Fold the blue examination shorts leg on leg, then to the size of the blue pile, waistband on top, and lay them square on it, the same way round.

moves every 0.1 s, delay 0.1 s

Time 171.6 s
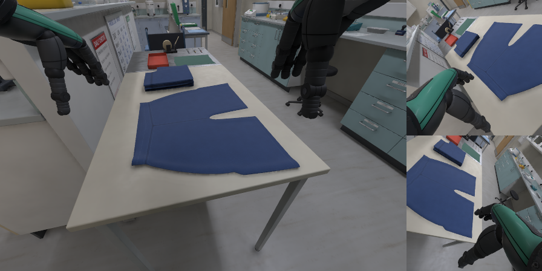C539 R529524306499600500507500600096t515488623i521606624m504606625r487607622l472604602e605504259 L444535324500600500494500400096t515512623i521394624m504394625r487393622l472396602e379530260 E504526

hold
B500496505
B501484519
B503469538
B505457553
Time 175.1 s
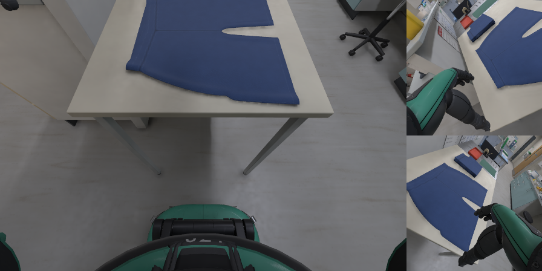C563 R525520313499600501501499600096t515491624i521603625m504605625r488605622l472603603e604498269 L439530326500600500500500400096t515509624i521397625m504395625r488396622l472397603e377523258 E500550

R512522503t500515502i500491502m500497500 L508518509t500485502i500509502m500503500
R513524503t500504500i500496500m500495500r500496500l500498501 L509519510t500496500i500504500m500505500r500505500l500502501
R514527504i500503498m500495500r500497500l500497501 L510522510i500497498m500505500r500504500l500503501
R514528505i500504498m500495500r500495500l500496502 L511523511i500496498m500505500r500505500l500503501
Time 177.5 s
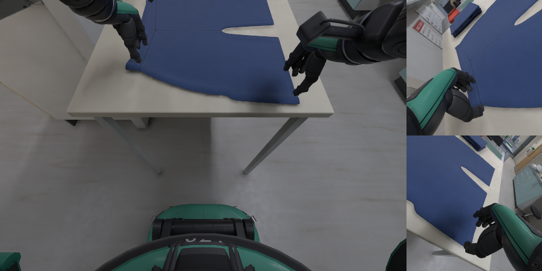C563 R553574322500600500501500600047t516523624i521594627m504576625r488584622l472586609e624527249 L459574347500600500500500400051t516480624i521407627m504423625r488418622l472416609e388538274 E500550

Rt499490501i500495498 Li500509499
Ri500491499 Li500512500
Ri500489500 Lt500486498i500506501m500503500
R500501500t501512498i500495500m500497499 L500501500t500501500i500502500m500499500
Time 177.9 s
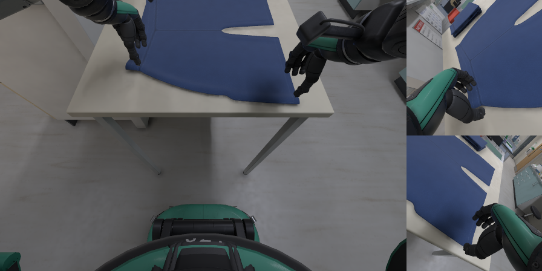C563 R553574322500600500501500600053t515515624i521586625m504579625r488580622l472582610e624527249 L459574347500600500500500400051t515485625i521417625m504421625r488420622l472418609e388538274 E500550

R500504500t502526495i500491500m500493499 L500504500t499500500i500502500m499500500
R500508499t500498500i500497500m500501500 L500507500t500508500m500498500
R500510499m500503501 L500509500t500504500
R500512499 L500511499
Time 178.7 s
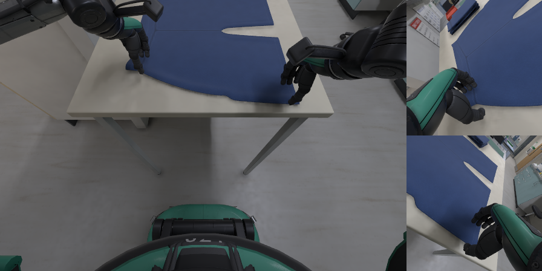C563 R553582322500600500501500600049t515515624i521579625m504579625r488580622l472582610e624529249 L459582348500600500499500400051t515486624i521420625m504420625r488420622l472418609e387540273 E500550

R500513498 L500513499
R500511499 L500511500
R500509500 L499508500
R500506500 L500505500
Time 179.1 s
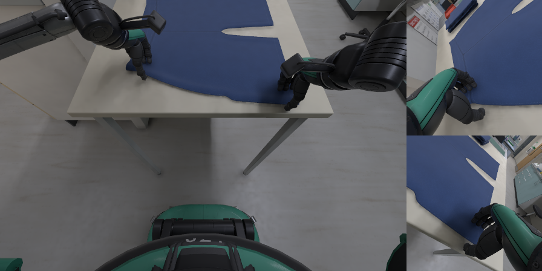C563 R553587322500600501501499600049t515515624i521578625m504579625r488580622l472582610e624530249 L459587348500600500500500400051t515486624i521420625m504420625r488420622l472418609e387541273 E500550

L500503500
Ri501502500
hold
Li501501500
Rt500503500i500499501r500495500l500496500 Lt500497500i500501500r500504500l500504500
R500504500t501509499i500496500m500499500r500494500l500494500 L500502501t501489499i500505500m500502500r500505500l500505500
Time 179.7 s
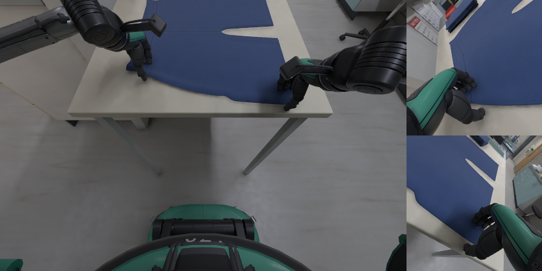C563 R553588323500600502501498600049t515514624i521578625m504579625r488580622l472582610e624530249 L459588348500600501500501400050t515486624i521420625m504421625r488420622l472418609e387542273 E500550

R500504501t500504500i500497500m500497500r500497500l500497500 L500502502t500496500i500504500m500504500r500503500l500503500
R500504502t501512498i500493499m500497500r500496500l500496500 L500502502t501489498i500507499r500504500l500503500
Rt500499501i500499501m500499501r500499500l500499500 L500502502t499501501i500502500m500501501r500502500
R501503501t500501500i500499500r500497500l500497500 L500502502t500499500i500502500r500503500l500503500
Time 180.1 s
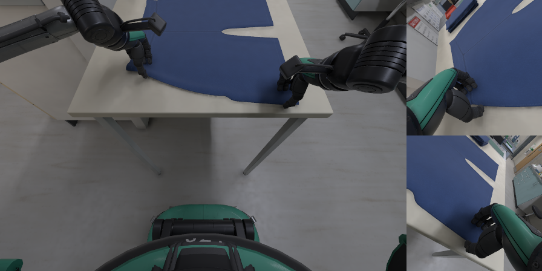C563 R553587323500600502501498600040t515521624i521576625m504576624r488575622l472577610e624530250 L459587348500600501500501400040t516479624i521424625m504424625r488425622l472423609e387542273 E500550

R501503501t501515497i500490499m500496500r500497500l500497500 L500502502t501485497i500510499m500504500r500503500l500504500
R500503502t503533489i500481496m500491498l500496500 L500502502t503467489i500518496m500509498r500504500
R500503502t504539483i500477494m500488497r500497500 L500502502t504461483i499523494m500512497l500503500
R500503501t503527487i500481494m500489497r500495500l500495500 L500502502t503473487i499518494m500511497r500505500l500505500
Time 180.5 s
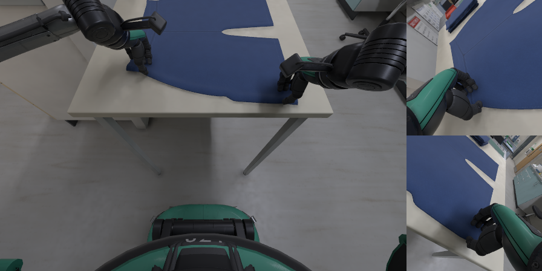C563 R554587324500600501501499600019t516536621i521568624m504572624r488571622l472573610e623530250 L458588349500600500500500400019t516464621i521432624m504429624r488429622l472427609e388542274 E500550

R500501501t501510496i499489497m500492499r500493500l500493500 Lt501490496i500510497m500508498r500506500l500507500
R500501501t497474510i500508503m500503503r500498500l500498500 L500500501t498526510i501492503m500497503r499501500l500502500
R500501502t497476510i500506503m500503504r500498500l500499500 L500500502t498522510r500502500l501502500
Rt498478508i501507503 Lt498522508i500494503m500497503l501500500
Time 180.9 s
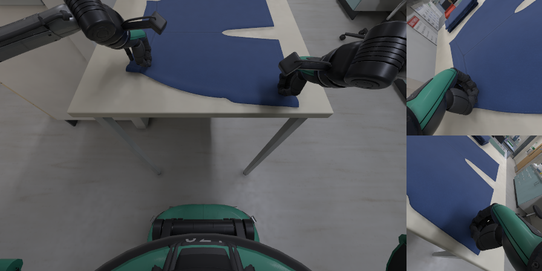C563 R553588324500600501501499600000t517551616i520559623m504561622r488565622l472567610e623530251 L458588350500600500500500400000t517449616i521440623m504438622r488434622l472433609e388542274 E500550

R501502502t500494503m500503502r500496500l500496500 L500501503t499506502m500499501r500504500l500503500
R501503503t501505499i500500501m500501500r500495500l500495500 Lt500492498i500501500m500501500r500504500l500504500
R501503503t502517495i500494498m500498499l500495500 L500502503t502478493i500507498m500504499r500504500
R501503503t503527489i499488496m500494498 L500502503t504467486i499514495m500507498
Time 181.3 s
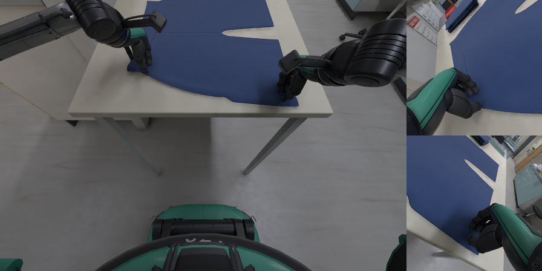C563 R553587325500600501501499600013t516535623i521562625m504563624r488563622l472565610e623530251 L458588351500600500500500400016t515468624i521437625m504436625r488437622l472435609e389542274 E500550

R500503502t504532483i499484493m500492497r500499500 L501501503t505467482i499517493m500509496l500501500
R500502502t503527484i499484493m500492497r500498500l500498500 L500501502i499516493m500508497r500502500l500502500
R500502502i499484493m500494498 L500501503i499517493m500507497
R500502502t504519488r500498500l500497500e500495502 L499501503t503480488i499518493m500505499r500502500l500503500
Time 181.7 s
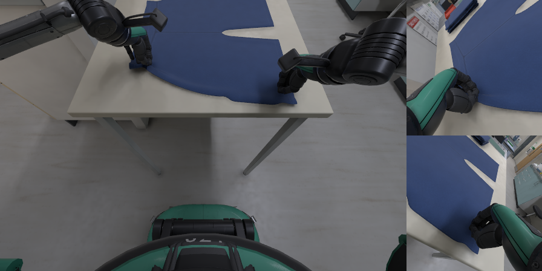C563 R553588326500600501501499600000t515554617i521557623m504557622r488560622l472562610e623530252 L459588351500600500499500400000t517447617i521440624m504443622r488440622l472437609e389542275 E500550

R500502503t500484508i500504502m500504503r500498500l500497500e499495503 L499501503m500505499r500502500
Rt500488508i501501502m500501503r500495500l501494500e499499502 L499501503500500500500t504479487i501519492r500502500l500503500
R501502502m500500503l501494500 Li501520492m500506498r500502500
Rt501498503i500499501m500497501r500495500l500494500 Lt504478486r500502500l500502500
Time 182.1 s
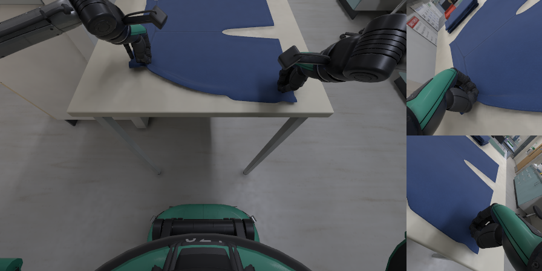C563 R553587327500600501501499600000t514546622i521558624m504558624r488557622l472558610e623529252 L459587352500600500499500400000t517446618i520440624m504444623r488442621l472440609e389542275 E500550

Rt500502501i500498501m500496501r500495500l500494499
Ri500497501m500496501r500495500l500495499 Li497521492m501506498r500502500l500502500
Rt501502500i500496500m500495500r500495500 Lt503478486i497521491
Ri500494500m500495500
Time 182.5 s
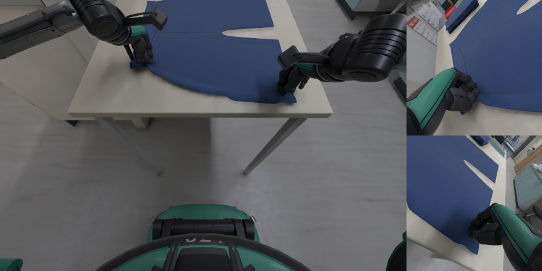C563 R553587327500600501501499600000t514545625i521556626m504553626r488550622l472550609e623529253 L459588353500600500499500400000t517446618i521440625m504446623r488444621l472442609e389542275 E500550

Ri500494499m500494499 Lt505477485i503523490r500501500l500501500
Ri500493498
Rt502515495i499492497m500496498 Lm501506497
Rt504531487i498484493m501493496
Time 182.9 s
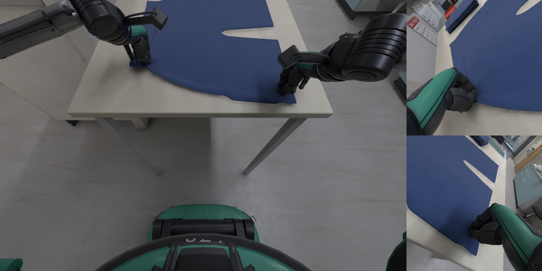C563 R553587327500600501501499600000t515544625i521553626m504549626r488547622l472549609e623529253 L459588353500600500499500400000t516445618i516440625m504447623r488446621l472444609e389542275 E500550

R501503500t506543475i498477488m501490493 L499501501
R501500500t507543474i499475487m501489493 L500499501
R501497501 L500495501
R500494501 L500492502
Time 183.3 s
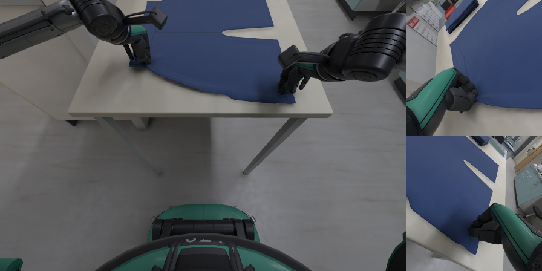C563 R554587327500600501501499600000t515548624i521554626m507548625r488547622l472549609e623529253 L459587353500600500499500400000t516445618i517440625m504447623r488446621l472444609e389542275 E500550

R500490501t506540475 L500490502
R500488501 L500489501
R500488501 L500489501
R500489501 L500490501
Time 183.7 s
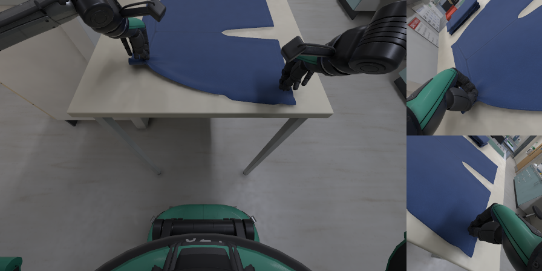C563 R553584327500600500501500600000t515549624i522554626m506548625r488547622l472549609e623528252 L459584353500600500499500400000t516445618i517440625m505446623r488446621l472444609e390541276 E500550

R500491501t500496501i499496499m498502501r500504500l500503501 L500491501
R500492501t500494501l500504500 L500492501
R500495501m498502500 L500495501
R500497500t500497500l500502500
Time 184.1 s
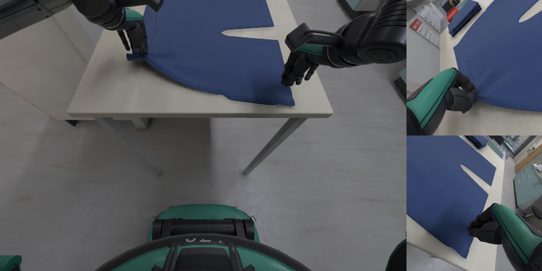C563 R553580328500600500501500600000t515546625i521555627m505549625r488550622l472551609e622527252 L459580354500600500499500400000t516445618i517440625m505446623r488446621l472444609e390540276 E500550

Rt501506497i499493497m500500499 L500499500
Rt501508497
Rt501507497i500495498
Rt501503499i500497499m500499500
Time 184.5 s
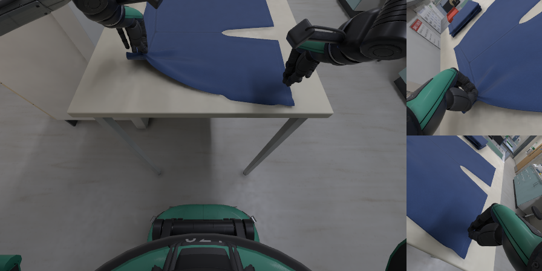C563 R553579328500600500501500600000t514544624i521552626m504550625r488551622l472553609e622527252 L459579354500600500499500400000t516445618i517440625m505446623r488446621l472444609e390540276 E500550

hold
Ri500497499
Rt500502499
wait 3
R500500500t500503498
hold
R500500499t500501499i500499499m500502500r500501500l500502500
R499501498t500499500i500501500r500502500
R499502497501500500500t500491501i501508501m500509501r500508500l500506500
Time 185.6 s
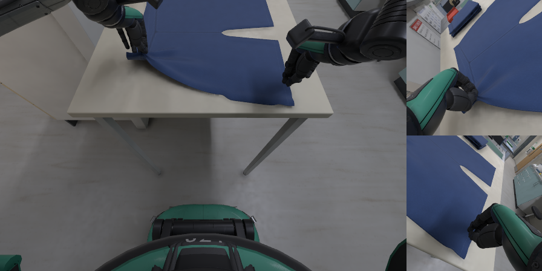C563 R554579328500600500501500600000t514543623i522552626m504550625r488551622l472553609e622527252 L459580354500600500499500400000t516445618i517440625m505446623r488446621l472444609e390540276 E500550

R499502497t500493501i500506501m500504501r500503500l500503500
R499501497501500500500t500491501i499507500m500508501r500507500l500507500
R499501498t500498500i499501499m500502500r500501500l500502500
R499502498501500500500t500495500i499505499m500507500r500507500l500507500
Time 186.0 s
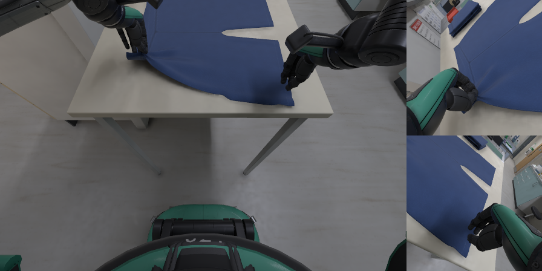C563 R553580327500600501501499600007t514535624i522559626m504556626r488557622l472558609e623527252 L459580354500600500499500400000t516445618i517440625m505446623r488446621l472444609e390540276 E500550

R499502498t501500500i500501500m500501500r500501500l500501500
R499501497t501495500i500505500m500506500r500507500l500507500
R500501498t501499500i500501500m500501500r500501500l500502500
R500502498501500500500t500493500i500506500m500507500r500507500l500507500
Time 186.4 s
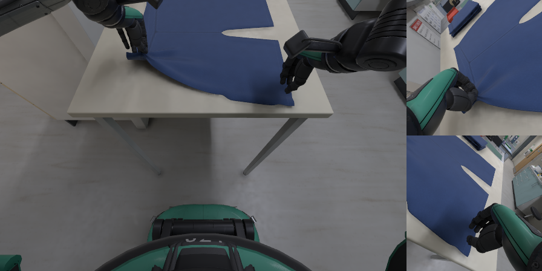C563 R553581326500600502501498600014t515532624i521562626m504561626r488561622l472563609e623528251 L459580354500600500499500400000t516445618i517440625m505446623r488446621l472444609e390540276 E500550

R500502498t500499500i500501500m500501500r500501500l500501500
R499502498t500494500i500506500m500506500r500506500l500506500
R499502498t500491500i500509500m500510500r500509500l500509500
R499502498t500485500i500515500m500515500r500515500l500515500
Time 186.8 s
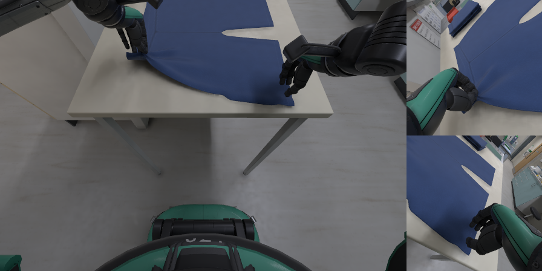C563 R553581326500600503501497600022t515528624i521566626m504565626r488566622l472568609e623528251 L459580354500600500499500400000t516445618i517440625m505446623r488446621l472444609e390540276 E500550

R500502499501500500500t500487500i500513500m500513500r500512500l501510500
R500501499t500491500r500508500l500507500
R500501498l500503500
R499502499
